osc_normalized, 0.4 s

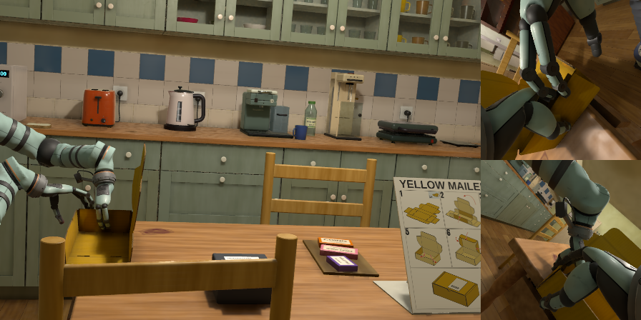R 462 75 55, 41 16 -90, 84 33 43, 70, tips 12 3 105, 18 80 105, 3 91 103. L 550 86 23, 20 11 -97, -8 99 9, 3, tips 10 -30 104, 20 -45 103, 4 -46 102. Base. Camera 738 -1514 460, 11 98 -14, 99 -10 8

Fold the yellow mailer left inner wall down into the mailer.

[-0.004, -0.003, 0.046, -0.052, 0.135, 0.013, -0.98, 0.001, -0.061, -0.011, 0.002, 0.031, -0.004, 0.001, 0.021, 0.013, 0.000, 0.001, 0.003, -0.004, 0.094, 0.005, 1.00, 0.000, 0.000, 0.000, 0.000, 0.000, 0.000, 0.000, 0.000, 0.000, 0.000, 0.000, 0.000]
